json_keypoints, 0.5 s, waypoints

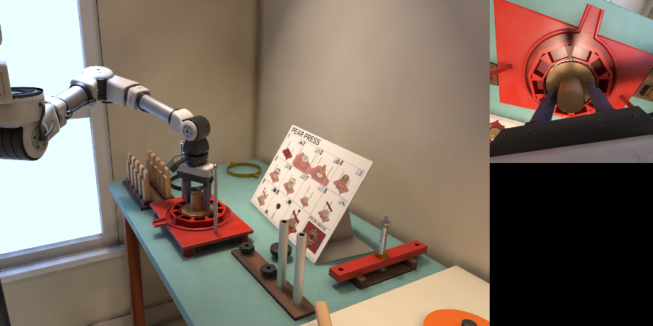R 675 -28 844, 1 1 -100, -47 88 0, 58. Base. Camera 228 -1065 1349, 48 82 -32, 87 -50 2
{"arm": {"points": [673.5, -29.3, 964.3, 693.0, -62.7, 844.2, 656.1, 6.1, 844.5]}, "base": [0.0, 0.0, 0.000]}

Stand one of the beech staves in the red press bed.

{"arm": {"points": [657.5, -16.6, 1033.7, 672.1, -36.8, 913.7, 645.2, 5.5, 913.8]}, "base": [-0.2, 0.2, 0.000]}
